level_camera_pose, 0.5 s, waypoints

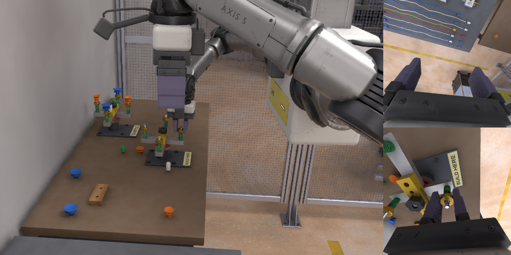R -19 610 1388, 0 100 0, 99 0 -14, 24. L -24 204 618, 0 100 0, -4 0 100, 94. Base. Camera 1592, 1 40 92, 100 -4 0
R495653597500600500599500486024 L494551405500600500496500600094 B500500500

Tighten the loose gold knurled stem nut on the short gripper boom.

R495653597500600500599500511039
